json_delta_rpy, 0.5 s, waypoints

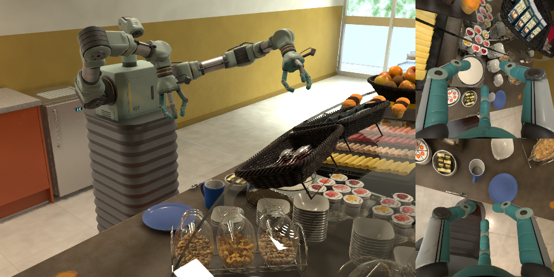R 378 -64 362, 32 0 -95, -22 -97 -7, 35, tips 0 -27 146, 21 12 146, -21 12 146. L 674 341 452, 63 -38 -68, 49 -48 73, 60, tips 0 39 147, 33 -19 147, -33 -19 147. Camera 1482 -1088 827, -63 69 -35, 74 67 -1

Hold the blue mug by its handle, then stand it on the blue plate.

{"right": {"position": {"x": 6.5, "y": 23.3, "z": -92.3}, "rotation": {"roll": -17.1, "pitch": 1.7, "yaw": 44.7}, "grip": 0.28, "thumb": {"thumb_x": 0.0, "thumb_y": -0.8, "thumb_z": 0.6}, "index": {"index_x": 3.2, "index_y": 2.0, "index_z": 0.8}, "middle": {"middle_x": -3.2, "middle_y": 2.0, "middle_z": 0.8}}, "left": {"position": {"x": 84.4, "y": -27.3, "z": -14.6}, "rotation": {"roll": -11.4, "pitch": -3.8, "yaw": 6.7}, "thumb": {"thumb_x": 0.0, "thumb_y": 0.5, "thumb_z": -0.6}, "index": {"index_x": 0.4, "index_y": -0.1, "index_z": 0.1}, "middle": {"middle_x": -0.4, "middle_y": -0.1, "middle_z": 0.1}}}
